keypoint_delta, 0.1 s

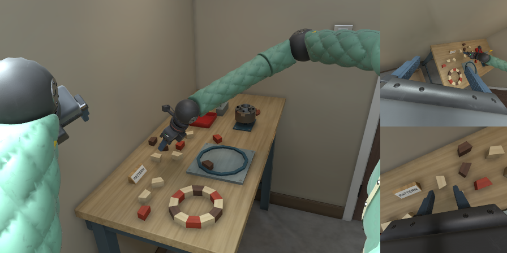R -134 634 1035, -47 83 30, 53 0 85, 46. L -268 268 497, -24 66 71, 77 -31 55, 110. Base. Camera 1539, -2 47 88, 100 5 0

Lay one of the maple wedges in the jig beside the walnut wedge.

R471517518493496492484496497 L500500500 B500500500
